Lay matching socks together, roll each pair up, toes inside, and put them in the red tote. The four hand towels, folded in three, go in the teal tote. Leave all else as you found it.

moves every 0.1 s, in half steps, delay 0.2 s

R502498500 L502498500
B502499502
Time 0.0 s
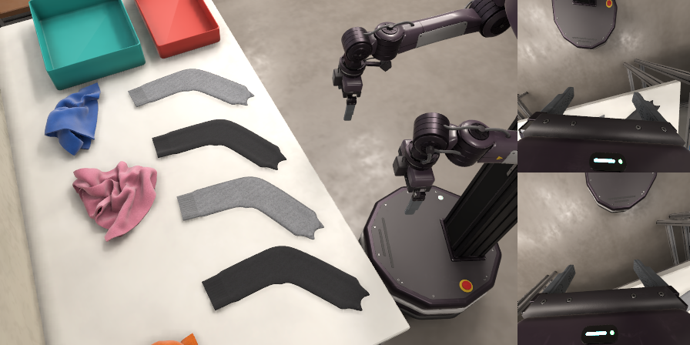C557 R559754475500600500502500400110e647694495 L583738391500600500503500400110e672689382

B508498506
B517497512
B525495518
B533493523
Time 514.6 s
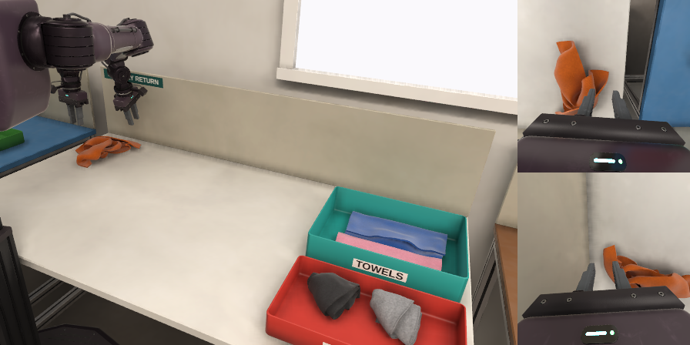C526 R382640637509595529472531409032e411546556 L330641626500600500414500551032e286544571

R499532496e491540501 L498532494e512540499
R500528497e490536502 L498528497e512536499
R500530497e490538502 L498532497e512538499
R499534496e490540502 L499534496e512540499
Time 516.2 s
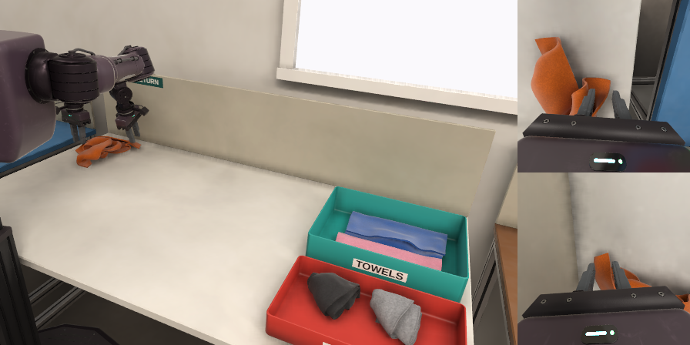C526 R382658638508595529474531408032e411565556 L330660625500600500414500551032e286563571

R500522503500492500500 L498524497
R500518500500496500500 L498520497
R502514499 L499514496
R502508499 L499508496
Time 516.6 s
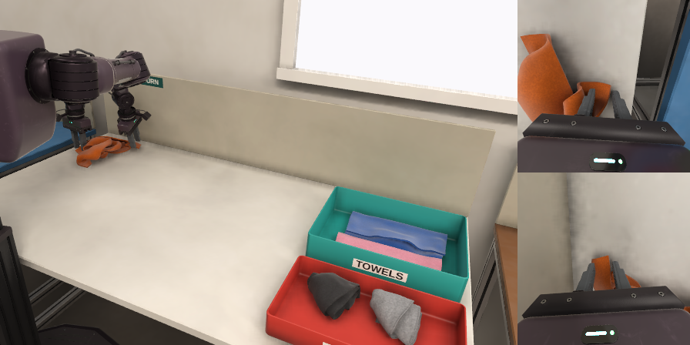C526 R381664639506596529479529407032e407569556 L330667626500600500413500550032e288567570

R503504498 L497506495
hold
hold
R499498496
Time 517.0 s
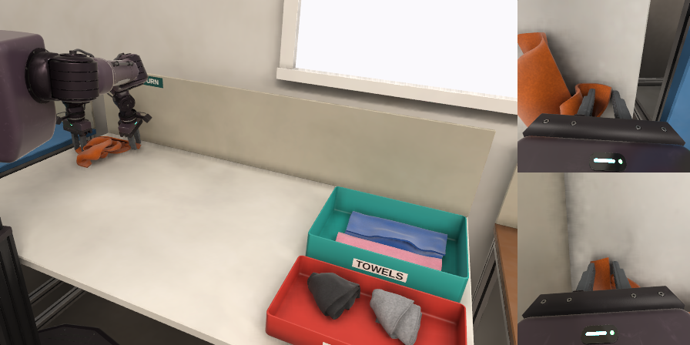C526 R382666640506596528479529407032e405570556 L330669626500600500413500550032e289569570

L499500496
R499500496
R500502497
R500504497 L499502496
R500504497
R500504497
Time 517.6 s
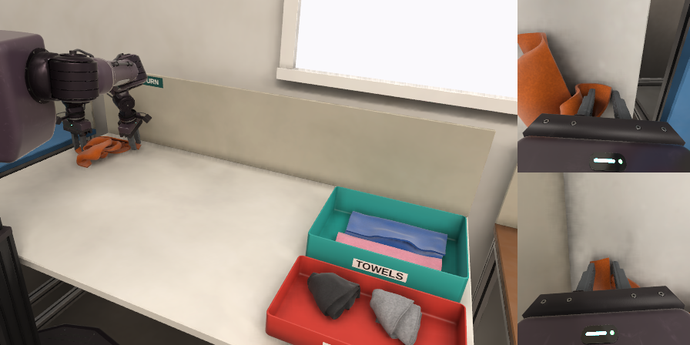C526 R381667640506596528479529407032e404571556 L330669626500600500413500550032e289569570

R500504497
R500504497
R502506499
hold
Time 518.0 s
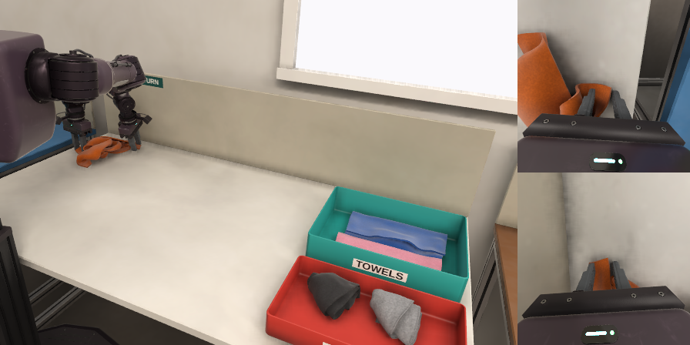C526 R382668640506596528479529407032e403572556 L330669626500600500413500550032e289569570

hold
R502506499502500499497 L499502498500500500497
hold
R502504499
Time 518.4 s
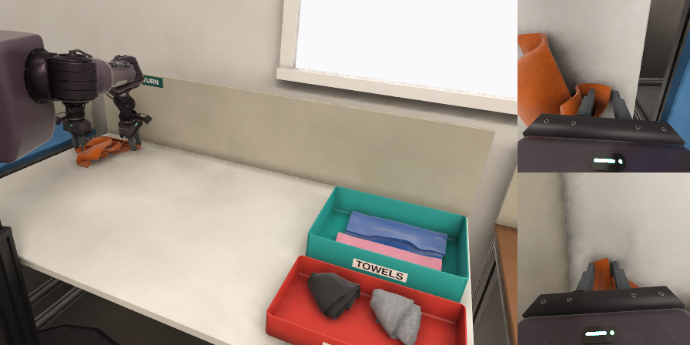C526 R382668640506596528479528406032e402572556 L330669625500600500413500550032e289569570

hold
R502504499501500502496
L498502497500500500497
R503504500502500499497
R503502500 L499502498500500503497
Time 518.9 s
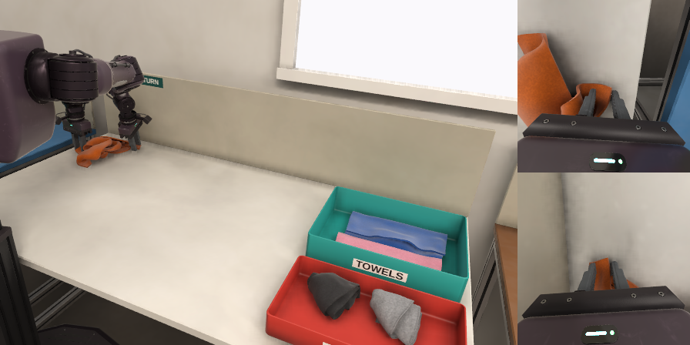C526 R381668640506596528480528406028e403572556 L330669625500600500413500550029e289569570

R502502499502500499497
L498502497501500502497
R500502497503500500497
L496504498500500500497
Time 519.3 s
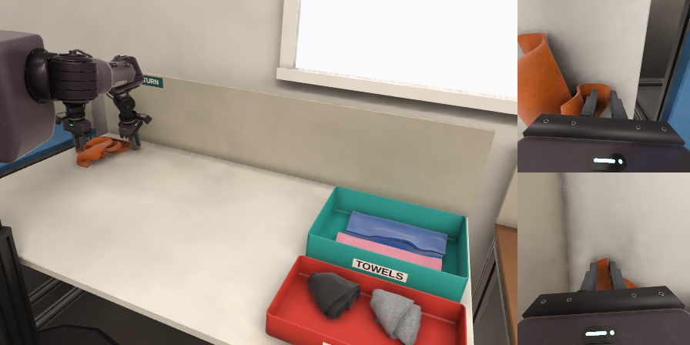C526 R382668640506596528480528406023e402572556 L330669625500600500414500550023e290569570

R500502497500500500497
R500504497 L498502497500500500497
R500504497500500500497
L496504498501500502497
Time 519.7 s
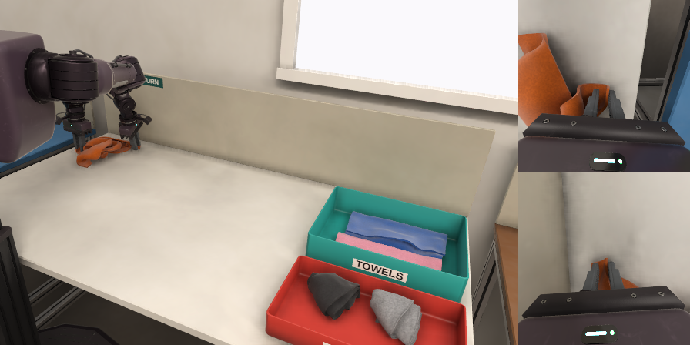C526 R382668640506596528480529406017e403572556 L330669625500600500414500550017e290569570

R502504499502500499497
L496502498501500502497
R500502497500500500497 L496504498
R500504497
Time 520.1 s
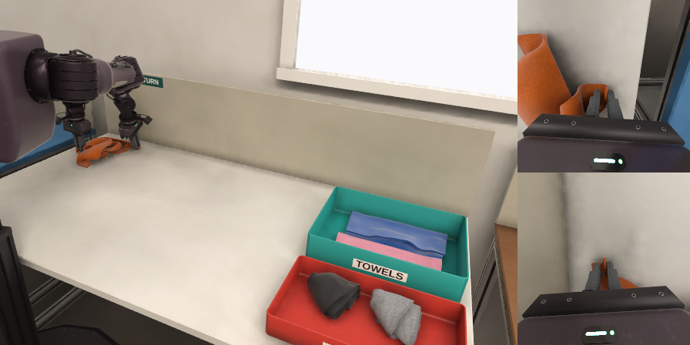C526 R382669640506596528480529407012e402573556 L330669625500600500414500551013e290569570

R500502497500500500497
R500504497
L498502497
hold
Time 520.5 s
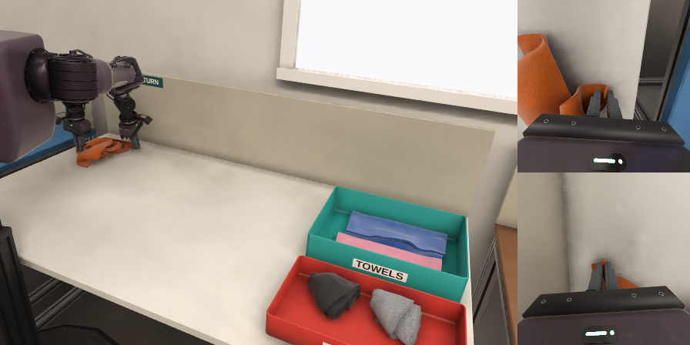C526 R382669640506596529480529407005e402573556 L330669625500600500414500551011e289569570

hold
R499504496500500500508 L498504497
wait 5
R501504494498500501490 L498504497500498500495
L498504497500498500495
L498504497500500500495
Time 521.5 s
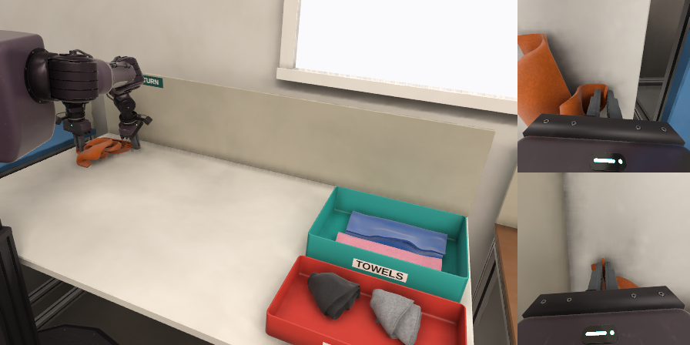C526 R382669641506595529480530407005e402573556 L330669625500600500414500551011e289569570

hold
R500504493499500498500 L496504498
hold
hold
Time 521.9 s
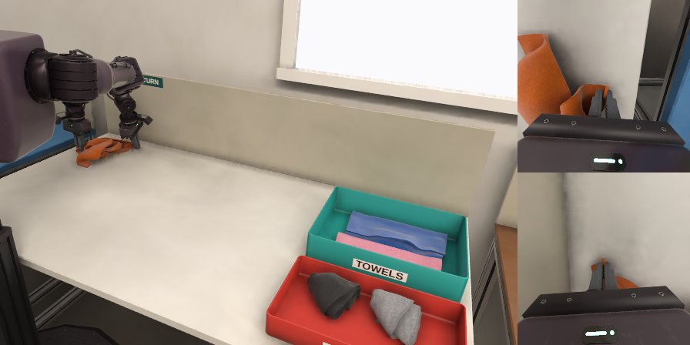C526 R382669641506596529479530407003e402573556 L330668625500600500414500550006e289569570

hold
L497506500501500502490
hold
L498506497500500500500
L498506497
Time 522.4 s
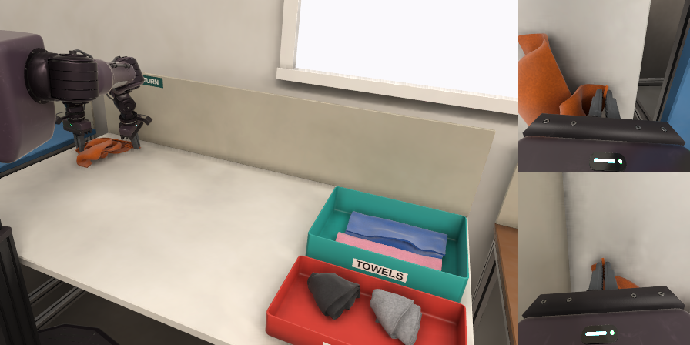C526 R382669641506595529480530407003e402573556 L330668625500600500414500550006e290569570

L498504497
R500494493500498500500 L498496497501504502500
R500484490500496500500 L499486496501508502500
R502468489500494500500 L498470494501514502500
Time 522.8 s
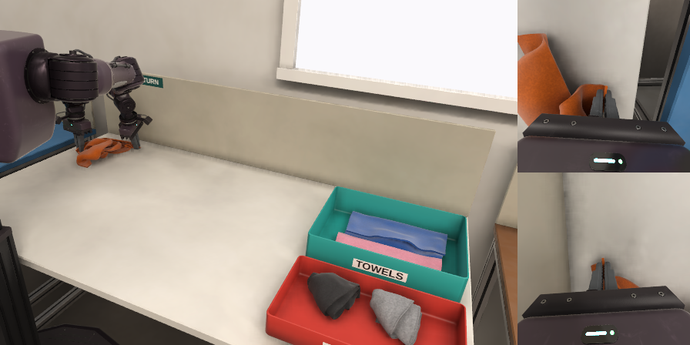C526 R382669641506595529480530407003e402573556 L330668625500600500414500550004e290569570

R502454486502492499500 L498456494504518502500
R503448483503492500500 L498450494505522504500
R504448485506492501500 L498450494507524507500
R505450487507494500500 L498450497510524508500
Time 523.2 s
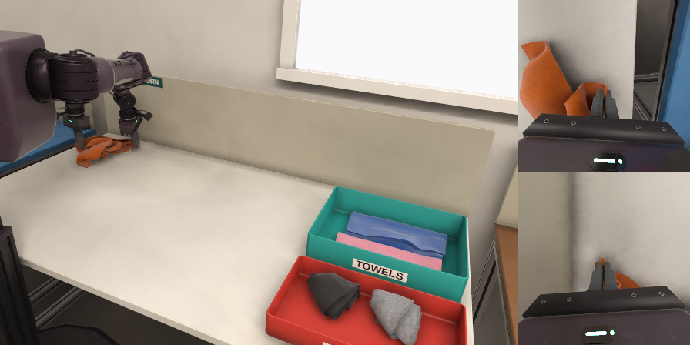C526 R382663639506595530484530406003e409568556 L330663625498600502419498559004e286565571

R504452488509496499500 L500452497513526508500
R502450486510496498500 L499450498514528510500
R503448483510494498500 L498448497512528511500
R505448482512494499500e531470485 L498448497512526511500e497456495
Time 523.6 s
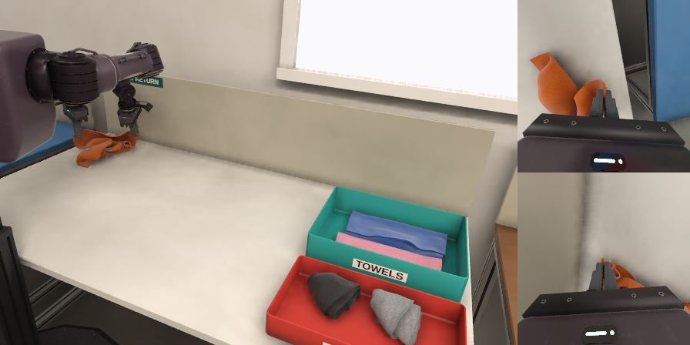C526 R383652637504594535488535407003e419561554 L330652625494599510432489573003e283557571

R506448484510496500500 L499448498514526510500
R506448484510496500500 L500446500514528510500
R503448483510496498500 L500448500513528508500
R503446483512496496500 L498446501516526508500
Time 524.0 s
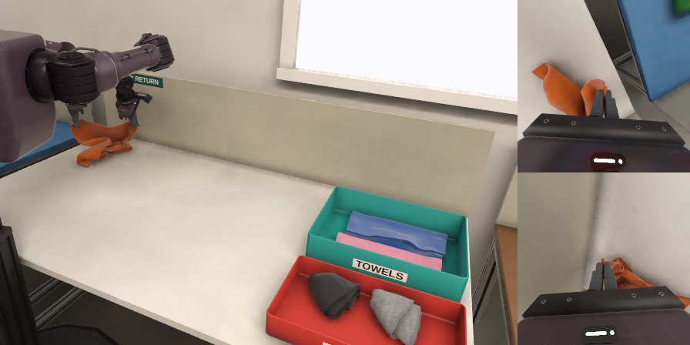C526 R384641634504590543492543410003e428554550 L329641625490597522450476583003e280547570

R501444484513498498500 L498444501517524507500
R504442485514500500500 L500444500521522505500
R504442485516502498500 L501444502522520504500
R504442485518502497500e517476483 L501442502524520503500
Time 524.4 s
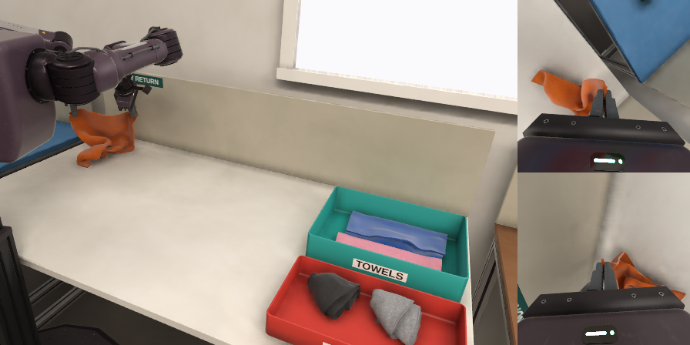C526 R385629631503586551495551414003e435549546 L330629626489593535469463588003e276539568

R504442485518502497500e516474481 L500440503526520502500
R503440483516502498500 L500440503526520502500e476468483
R503440483516504498500 L501440502525520504500e477470482
R504438485518504497500 L502440503527520503500e475474481
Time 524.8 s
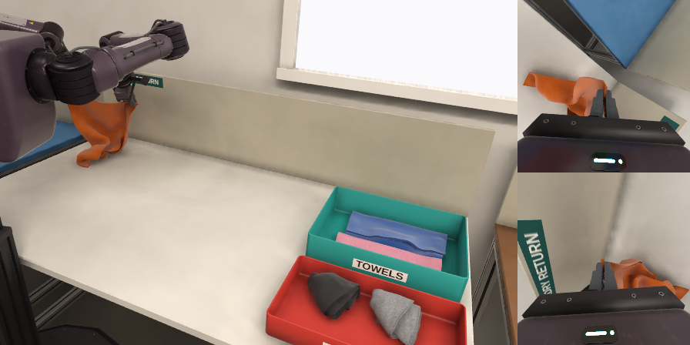C526 R386616628505579561494562421003e440543541 L330616627494585553484447583003e270532564

R504440485518502497500 L502440503526520502500
R501438484517502500500 L501438502524520503500
R503438483516502498500 L501438502524518503500
R502448486513502498500 L503450500521516502500
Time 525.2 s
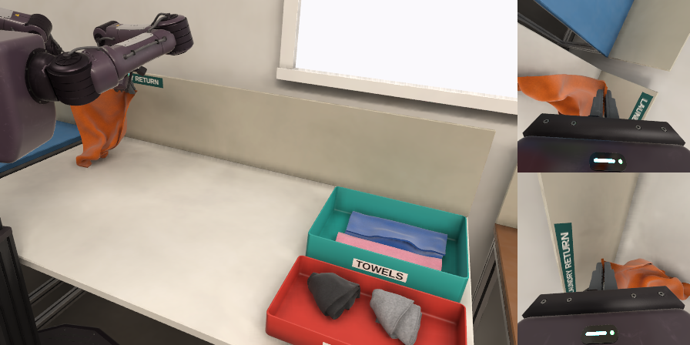C526 R387603625507570571493571430003e444539536 L330603628501573568497432573003e263525559

R502464489510502498500 L502464499516512501500
R499480496 L500480500
L500494500
hold
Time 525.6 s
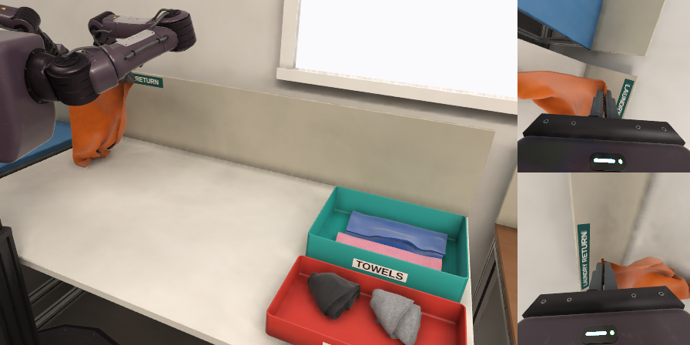C526 R388592622509563577493578438003e446536533 L331592628509562578507422562003e257523556

R500500497
hold
hold
R499498496
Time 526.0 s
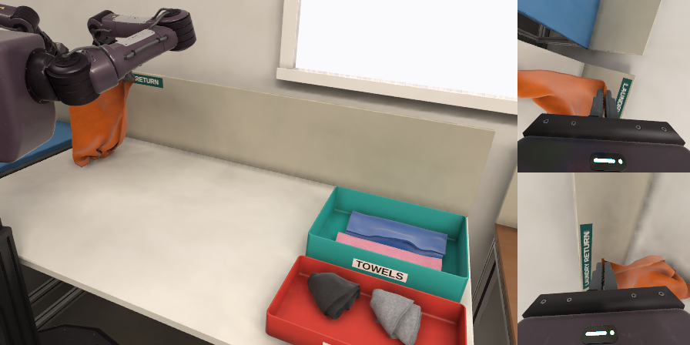C526 R388592622509562578493578438003e446536533 L331592629509562578507421561003e257522555

R501498494
hold
hold
hold
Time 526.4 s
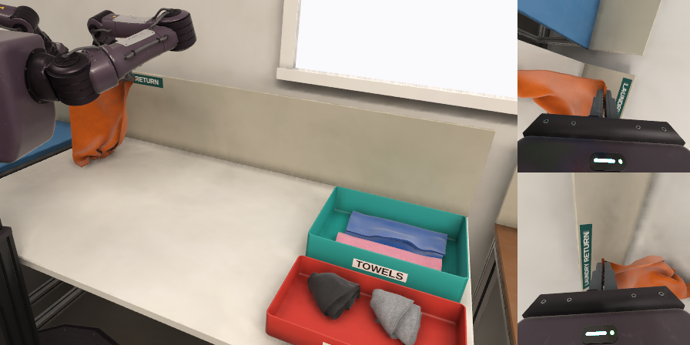C526 R388592622509562578493578438003e446536533 L331592628509562578507421561003e257522555

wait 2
L498496497e504496499
R499488498e498488501 L498488497e504486499
R499472498e498472501 L500472497e502474503
R498456497e498460501 L500458497e502464503
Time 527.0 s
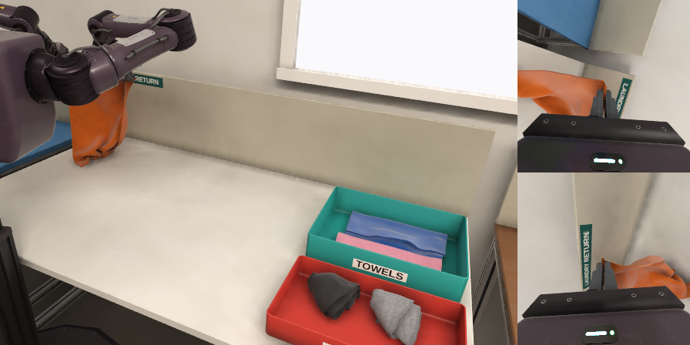C526 R388591622509562578493578438003e446536533 L331591628509562578507421561003e257522555

R499448496e498458501 L499448496e500460500
R500450497e498460501 L498450497e500460500
R499452498e498460501 L499454498e501460502
R499458498e500462503 L499460498e502464503
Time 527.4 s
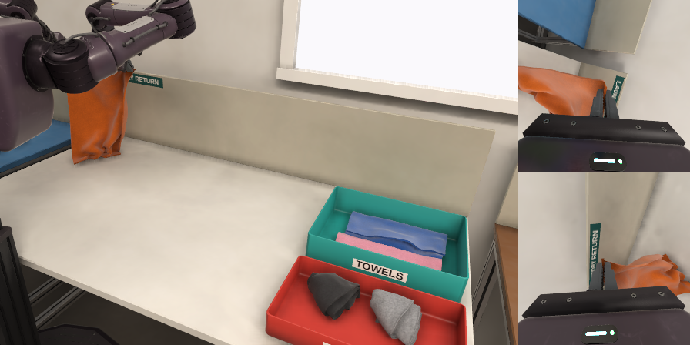C526 R388582622509562578493578438003e446528532 L331582628509562578507421561003e257514555

R499460498e500464503 L499460498e502464503
R500460497e500464503 L499460498e501464502
R499462496e500464503 L499460496e502464503
R499466496e500464503 L499464496e503464505
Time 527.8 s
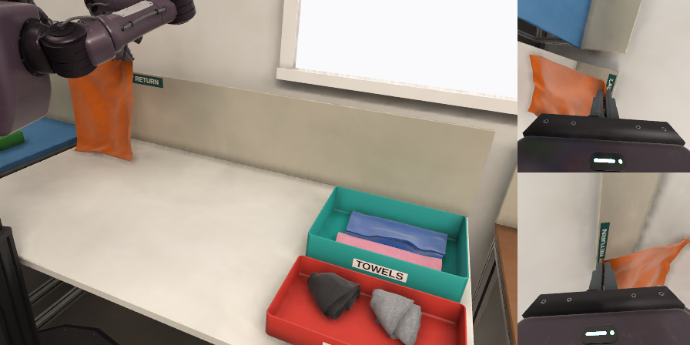C526 R388573622509562578493578438003e446519532 L331573629509562578507421561003e257505555

R499476498e498470504 L498476497e503470505
R499488498
hold
hold
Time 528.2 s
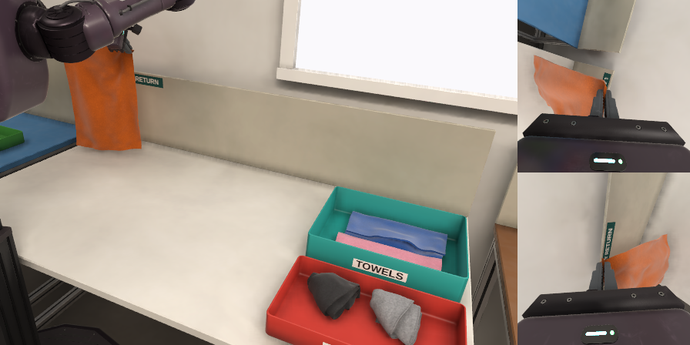C526 R388567622509562578493578438003e446511533 L331567628509562578507421561003e257497555

R499496498503500500500
R499496496
hold
hold
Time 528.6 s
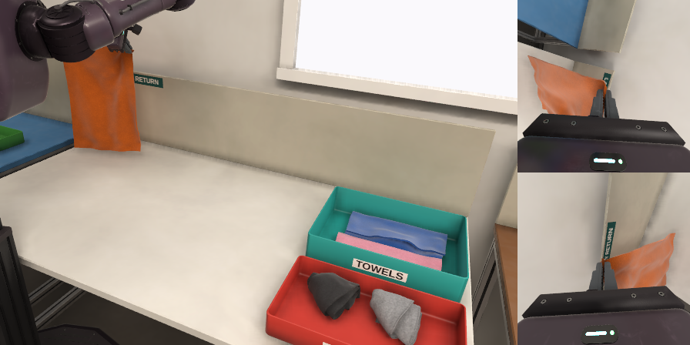C526 R388567622509562578493579438003e446511532 L331567629509562578507421561003e257497555

hold
hold
hold
L500498497
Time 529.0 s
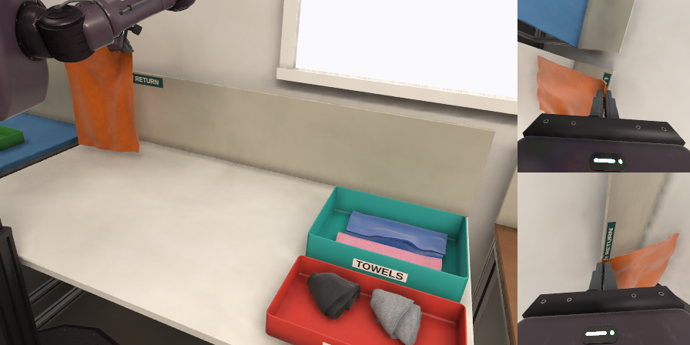C526 R388567622509562578493579439003e446511532 L331567628509562578507421561003e257497555

hold
hold
hold
hold
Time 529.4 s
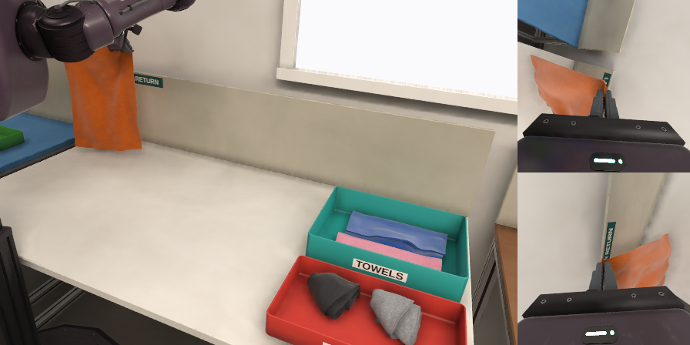C526 R388567622509562578493579439003e446511532 L331567628509562578507421561003e258497555

hold
hold
hold
hold
